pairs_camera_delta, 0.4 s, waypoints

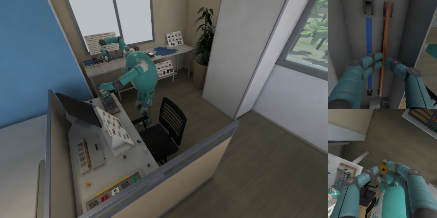R -765 -656 1856, 2 74 67, 48 -59 64, 14, tips 0 -16 145, 12 16 146, -12 15 146. L -675 -91 1700, 17 68 71, 81 -51 28, 3, tips 0 14 144, 12 -6 147, -12 -7 146. Base. Camera 1815, -3 -75 -66

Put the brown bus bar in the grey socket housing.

R: position x=+0 y=+0 z=+0 grip=-14 thumb thumb_x=+0 thumb_y=+9 thumb_z=-3 index index_x=+0 index_y=-9 index_z=-3 middle middle_x=+0 middle_y=-6 middle_z=-2 | L: position x=+1 y=+2 z=+1 rotation rx=+0.3 ry=+0.7 rz=+0.0 grip=-3 thumb thumb_x=+0 thumb_y=-10 thumb_z=-4 index index_x=+0 index_y=+7 index_z=-3 middle middle_x=+0 middle_y=+9 middle_z=-4 | base forward=+0 left=+0 turn_left=+0.0
